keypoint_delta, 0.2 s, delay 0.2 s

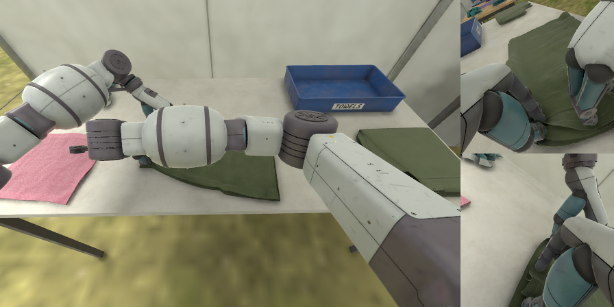R -288 511 414, 0 100 10, -1 -10 99, 31, tips 22 21 153, 22 90 155, 9 54 93. L -261 512 526, 1 98 -19, -100 2 7, 0, tips 23 -53 151, 29 -71 154, 6 -68 153. Base. Head 0 52. Camera 536, 0 78 62, 100 0 0

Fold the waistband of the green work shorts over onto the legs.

R500503498501500488500500508t500492501i499504500m500500500 L500504501498500498498500498t501483493i500514495m500504499 B500500500 E500500
